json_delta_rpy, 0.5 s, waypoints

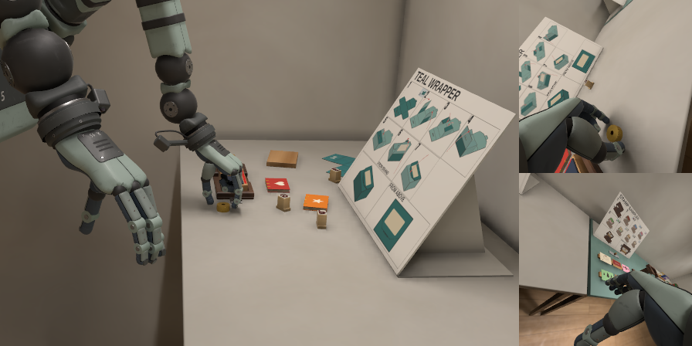R 483 -381 175, 0 0 -100, 94 -34 0, 81, tips 13 -10 103, 18 89 104, 3 90 105, -11 90 102. L 465 153 20, 0 1 -100, -100 10 0, 23, tips 13 -15 104, 13 -64 105, 5 -36 63, -8 -34 56. Base. Camera 738 -972 461, -17 93 -31, 98 19 4

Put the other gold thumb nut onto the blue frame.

{"right": {"position": {"x": 0.2, "y": 0.2, "z": 0.0}}, "left": {"position": {"x": -0.3, "y": 4.3, "z": -10.1}, "grip": 0.29, "thumb": {"thumb_x": 0.3, "thumb_y": 0.4, "thumb_z": 0.3}, "index": {"index_x": -0.1, "index_y": -0.2, "index_z": 0.0}, "middle": {"middle_x": 0.0, "middle_y": -0.3, "middle_z": 0.4}, "ring": {"ring_x": 0.0, "ring_y": 0.0, "ring_z": 0.3}}}
